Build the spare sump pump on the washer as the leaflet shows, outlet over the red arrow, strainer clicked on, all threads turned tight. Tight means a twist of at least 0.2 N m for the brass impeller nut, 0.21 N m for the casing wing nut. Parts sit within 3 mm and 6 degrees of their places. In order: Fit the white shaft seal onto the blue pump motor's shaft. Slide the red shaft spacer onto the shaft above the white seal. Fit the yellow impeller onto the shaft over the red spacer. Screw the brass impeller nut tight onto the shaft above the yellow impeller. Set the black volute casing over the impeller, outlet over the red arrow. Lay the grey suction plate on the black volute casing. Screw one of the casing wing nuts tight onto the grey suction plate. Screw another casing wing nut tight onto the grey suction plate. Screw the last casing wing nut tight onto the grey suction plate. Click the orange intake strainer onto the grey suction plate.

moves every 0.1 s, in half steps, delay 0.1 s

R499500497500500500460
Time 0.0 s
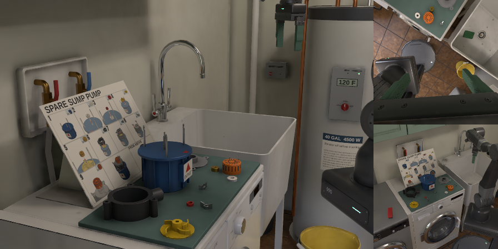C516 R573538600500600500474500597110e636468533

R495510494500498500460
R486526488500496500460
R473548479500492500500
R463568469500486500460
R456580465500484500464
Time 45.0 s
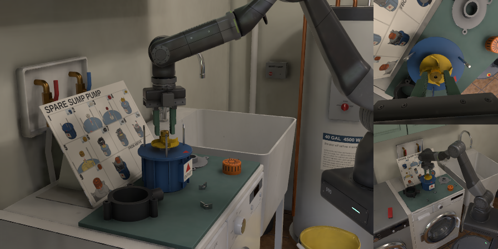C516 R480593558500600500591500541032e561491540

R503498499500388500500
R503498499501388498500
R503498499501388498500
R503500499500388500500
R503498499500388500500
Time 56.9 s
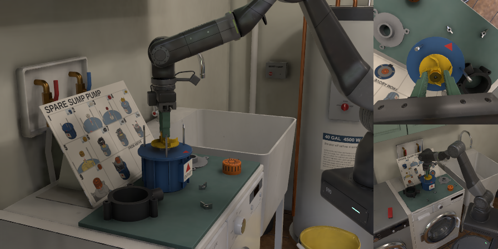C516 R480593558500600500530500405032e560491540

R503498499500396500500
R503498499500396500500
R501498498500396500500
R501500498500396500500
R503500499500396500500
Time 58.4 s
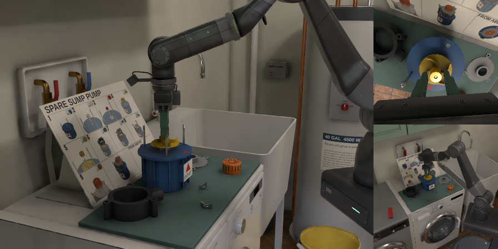C516 R480593558500600500491500600032e560491540

R503498499500396500500
R503498499500404500468
R503498499500440500500
R503500499500478500500
hold
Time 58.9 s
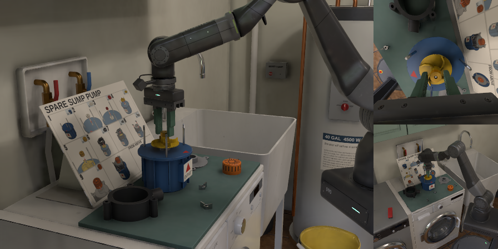C516 R480593558500600500420500559032e560491540

hold
hold
hold
hold
R501498498500542500500
R501498498500586500500
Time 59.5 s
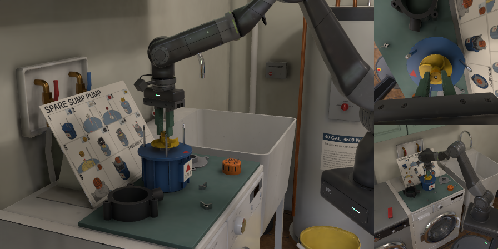C516 R480594558500600500421500561022e560491540

R503498499502602501500
R503498499502602501500
R503498499500602500500
R503498499500602500500
R503498499502602501500
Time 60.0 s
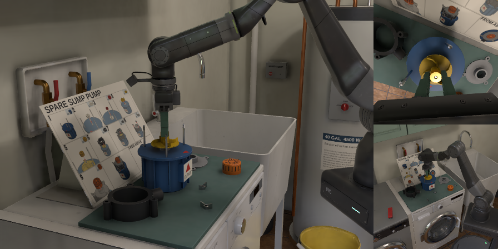C516 R480594558500600500504500600022e560491540

R501498498502602501500
R501498498500602500500
R501498498500602500500
R503498499500602500500
R503498499500602500500
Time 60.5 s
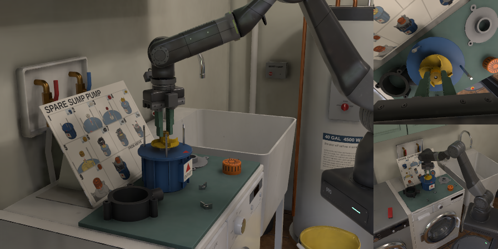C516 R480594558500600500584500554022e560491540

R503498499500602500500
R501498498500602500500
R501498498500602500500
R501498498500598500500
R501498498500582500500
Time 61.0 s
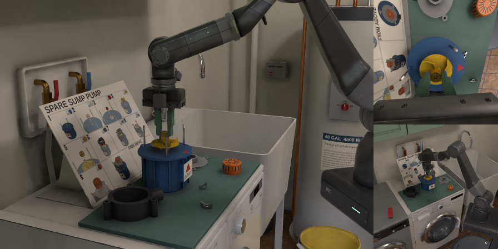C516 R480594558500600500592500462022e560491540

R503498499500566500500
R503498499500560500500
R503498499500556500500
R503498499500536500500
hold
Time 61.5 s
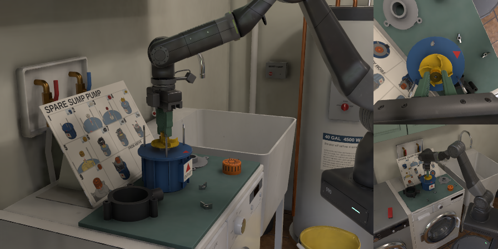C516 R480594558500600500558500418024e560491540

hold
R503498499502502501512
hold
R503498499500502500500
hold
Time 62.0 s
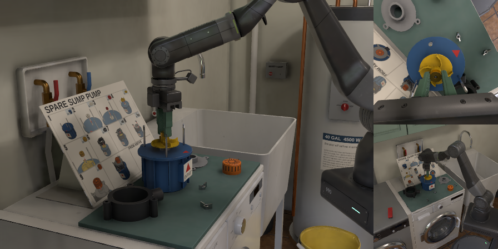C516 R480594558500600500556500417023e561491540

hold
hold
R501494498
R501478498
R499462494500498500492
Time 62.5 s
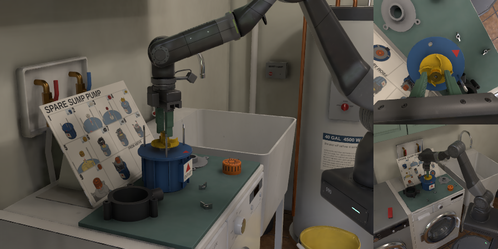C516 R480593558500600500555500417035e561491540

R484468474500486500500
R462488449500470500500
R449518433500462500500
R447536429500460500500
R448544427500458500500
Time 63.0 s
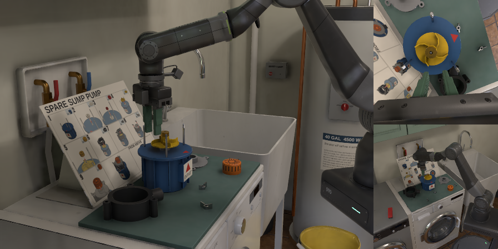C516 R471591547500600500573500431027e557494536

R447544429500458500500
R447544429499458502500
R447544429499458502500
R447544429499460502500
R449542433499462502500
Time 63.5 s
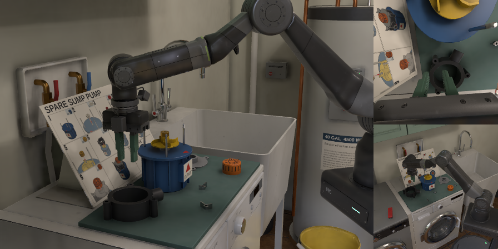C516 R456603527501600500594499465027e544509526

R460534445500468500500
R473522462502478501500
R488510482501490503500
hold
hold
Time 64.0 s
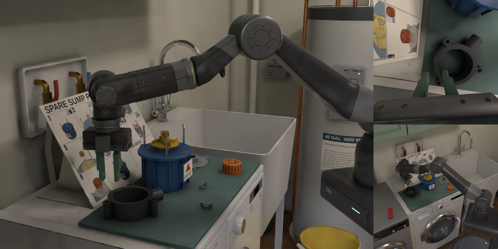C516 R448610516500600501599500485027e536522519

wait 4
R502498501
hold
hold
hold
R503518499
R503536499
R501544498
